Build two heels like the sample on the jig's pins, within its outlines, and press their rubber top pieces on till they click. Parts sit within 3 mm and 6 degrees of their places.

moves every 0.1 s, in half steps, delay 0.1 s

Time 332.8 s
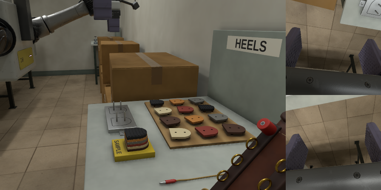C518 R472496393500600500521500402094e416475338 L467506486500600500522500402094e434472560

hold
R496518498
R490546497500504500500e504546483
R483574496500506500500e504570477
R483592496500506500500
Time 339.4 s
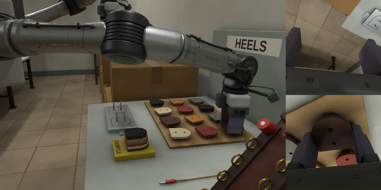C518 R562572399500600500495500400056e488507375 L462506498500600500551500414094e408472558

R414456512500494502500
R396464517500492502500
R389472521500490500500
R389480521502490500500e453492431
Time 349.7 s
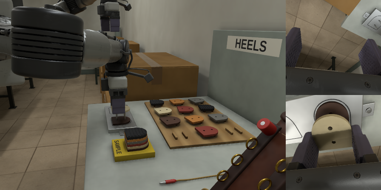C518 R477565414500600500521500402054e461508334 L462506498500600500551500414094e408472558

hold
R500504500
R500506500
R500510500
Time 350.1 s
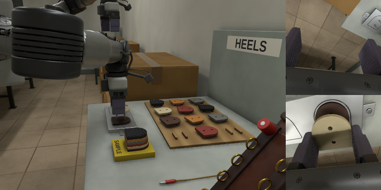C518 R477565414500600500520500402054e461508334 L462506498500600500551500414094e408472558

R500512500
R500512500
R500512500
R500512500
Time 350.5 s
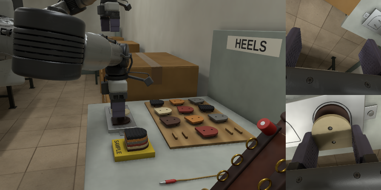C518 R477568414500600500520500402054e461508335 L462506498500600500551500414094e408472558

R500510500
R502510500
R502512500
R500512500
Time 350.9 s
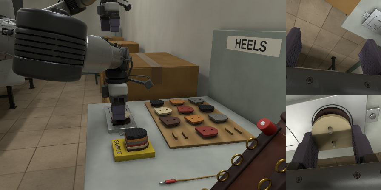C518 R477570414500600500520500402054e462508335 L462506498500600500551500414094e408472558

R500512500
R500510500
R500510500
hold
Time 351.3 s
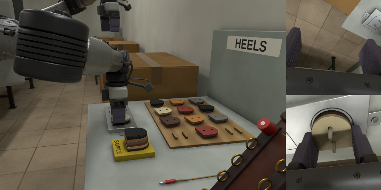C518 R477573414500600500520500402054e462509335 L462506498500600500551500414094e408472558

hold
R500500500500500500510
hold
hold
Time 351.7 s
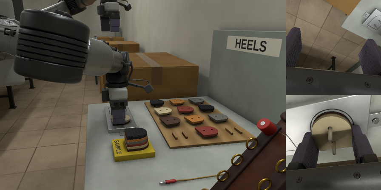C518 R477573414500600500521500402055e462509336 L462506498500600500551500414094e408472558

hold
hold
R507482497
R518456494
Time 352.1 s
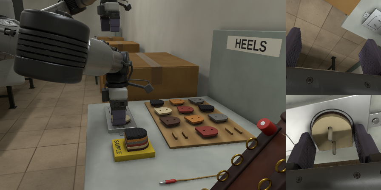C518 R477573414500600500521500402064e462509336 L462506498500600500551500414094e408472558

R542444486
R569448476500498500500
R588464470
R597480467500498500500
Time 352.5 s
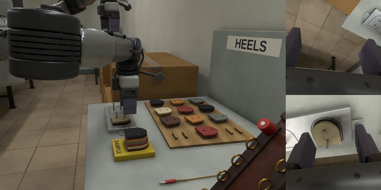C518 R488562410500600500521500402064e460508334 L462506498500600500551500414094e408472558

R599492468500496500500
R601500466
R601506466498498498500
R599510468498496498500e525490526
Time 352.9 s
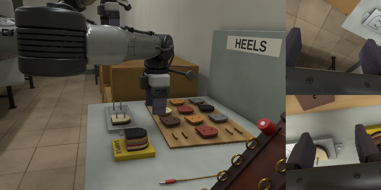C518 R510561403499600500523500403064e462507336 L462506498500600500551500414094e408472558

R599516468e528486531
R599518468500498500500e533492536
R592520470500498500500
R579520474500496498500
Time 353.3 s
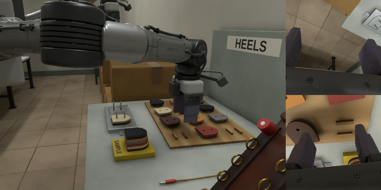C518 R531564396499600500525501403064e469505342 L462506498500600500551500414094e408472558

R553516483
R522508492
hold
R500502500
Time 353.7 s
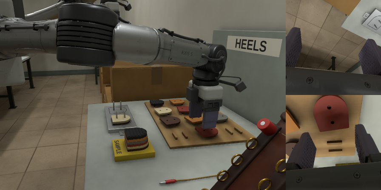C518 R540566393500600501527501404064e473506347 L462506498500600500551500414094e408472558

hold
R508514502
R517534506
R519540506
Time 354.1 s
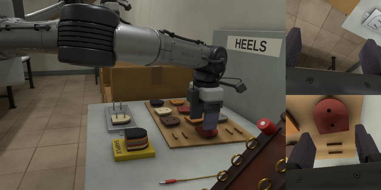C518 R541568393500600500527500404064e473506348 L462506498500600500551500414094e408472558

R513534505
R506520501
hold
hold
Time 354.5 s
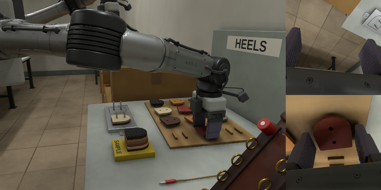C518 R543574394500600500527500404064e476508352 L462506498500600500551500414094e408472558

R500500500
R500500500500500500460
R498500500498500500460
R498500500498500500460
R500500500500500500500
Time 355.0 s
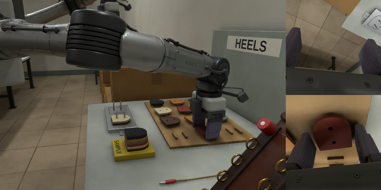C518 R543574394500600500527500404064e476508351 L462506498500600500551500414094e408472558

hold
R500500500500500500460
R500500500500500500490
R489486504500500500490
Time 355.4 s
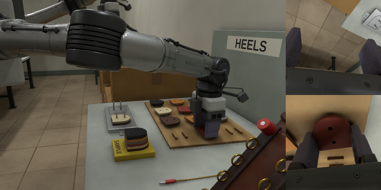C518 R543574393500600500527500404052e476508351 L462506498500600500551500414094e408472558

R471462510500500500490
R445450517
R422452522500502500500
R406462527
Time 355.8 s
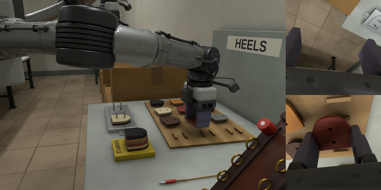C518 R535567396501600500526499404052e473506347 L462506498500600500551500414094e408472558

R400472530500502502500
R399482532500504502500
R399488534
R397494533502502502500
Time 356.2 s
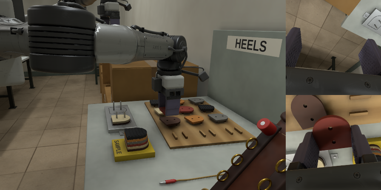C518 R514561402501600499524499403052e465506339 L462506498500600500551500414094e408472558

R397498531502502502500
R397504531
R397510531500502502500e489498494
R406518529500504502500
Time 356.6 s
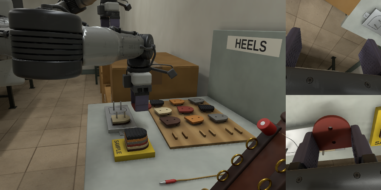C518 R492561409501600500523500403052e461508334 L462506498500600500551500414094e408472558

R421522526
R445520517
R476510507
hold
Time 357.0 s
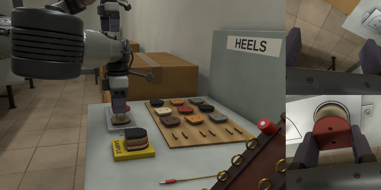C518 R477565414500600500522500402052e461508334 L462506498500600500551500414094e408472558

R502500500500502500500
hold
hold
hold
R500500500
